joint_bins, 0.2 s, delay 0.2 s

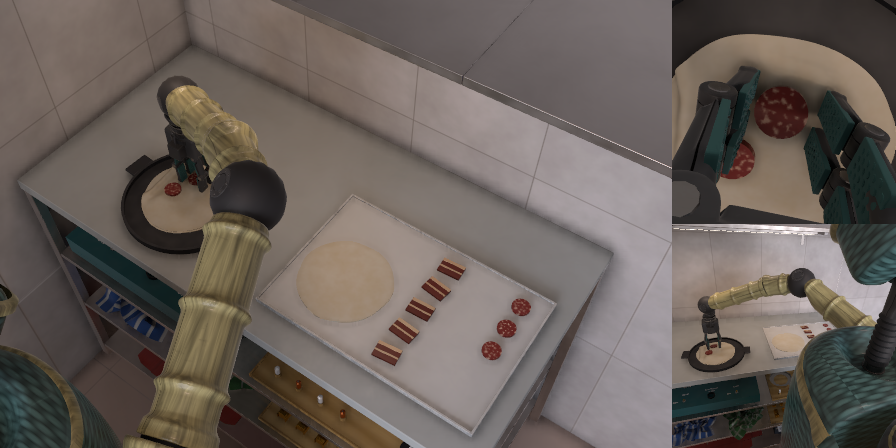R joints 108 -16 54 60 -51 -67 60, 783 327 35, -1 0 -100, 2 -100 0, 46. Torso joints 552. Camera -16 -600 1340, 51 35 -78, 55 -83 -1

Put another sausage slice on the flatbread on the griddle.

134 132 129 133 131 126 128 105 128
